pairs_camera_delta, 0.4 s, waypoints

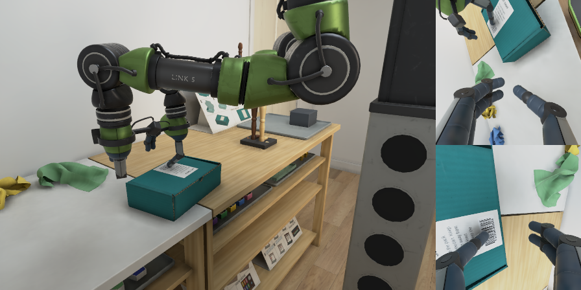R -176 30 918, -44 74 52, -75 -61 23, 65, tips 0 -41 145, 12 41 146, -12 41 146. L -219 38 659, -24 50 83, 27 86 -43, 14, tips 0 16 145, 12 -15 146, -12 -15 146. Base. Camera 436, -1 -95 -32

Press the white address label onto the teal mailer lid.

R: position x=+1 y=+1 z=+0 rotation rx=+0.1 ry=+0.0 rz=+0.2 grip=+2 thumb thumb_x=+0 thumb_y=-1 thumb_z=+0 index index_x=+0 index_y=+0 index_z=+0 middle middle_x=+0 middle_y=+0 middle_z=+0 | L: position x=+1 y=+0 z=+0 grip=+1 thumb thumb_x=+0 thumb_y=+0 thumb_z=+0 index index_x=+0 index_y=+0 index_z=+0 middle middle_x=+0 middle_y=+0 middle_z=+0 | base forward=+0 left=+0 turn_left=+0.0
